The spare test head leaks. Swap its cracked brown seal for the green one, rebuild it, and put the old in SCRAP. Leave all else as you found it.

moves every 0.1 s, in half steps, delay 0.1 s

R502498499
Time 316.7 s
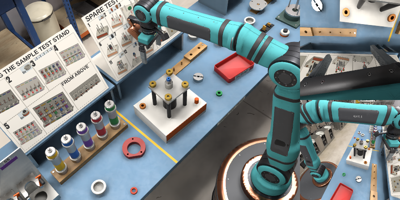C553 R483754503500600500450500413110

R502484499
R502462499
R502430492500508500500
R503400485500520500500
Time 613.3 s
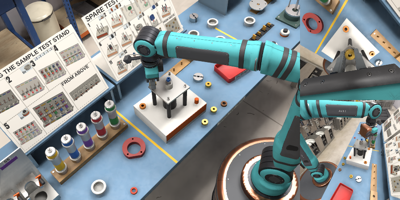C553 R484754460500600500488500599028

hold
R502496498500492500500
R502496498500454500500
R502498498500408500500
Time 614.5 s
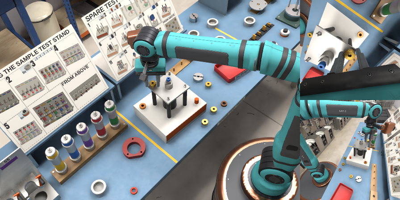C553 R484754460500600500400500493033

R502496500500352500500
R502498501500352500500
R503498500500352500500
R503498500499352501500
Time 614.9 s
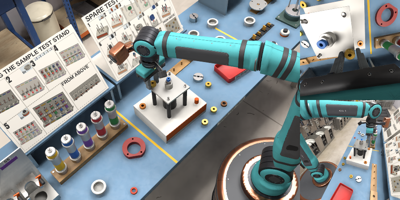C553 R484754460500600501439501421033

R503498498498352501500
R502498499498352501500
R502498500500352498500
R502498500500350498500
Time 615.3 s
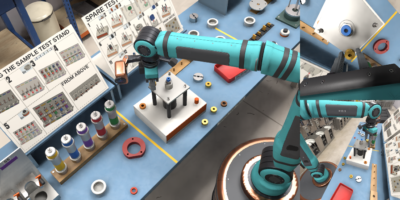C553 R484754459499600500517500401033

R502498501501350498500
R503498499498352499500
R503498500498352499500
R502498499499352498500
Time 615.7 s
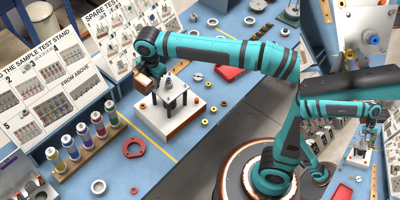C553 R484754460500600500585501447033

R502498499500352500500
R502498500500352500500
R502498500500352500500
R502498500502358498500
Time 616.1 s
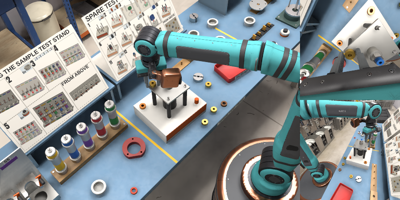C553 R484754460499600500596501526033

R502498501503388499500
R501496498501426498500
R501496499
R501498499500486500500
